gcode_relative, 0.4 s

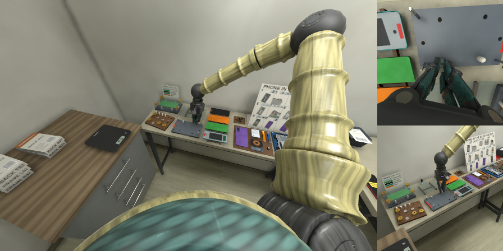R 719 -290 50, 0 0 -100, 82 57 0, 11. Base. Head -19 46. Camera 126 -27 666, 66 -23 -72, -33 -95 0

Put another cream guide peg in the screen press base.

G91 G1 X0.3 Y0.8 Z-7.6 A0.0 B0.0 C0.0 S0.5
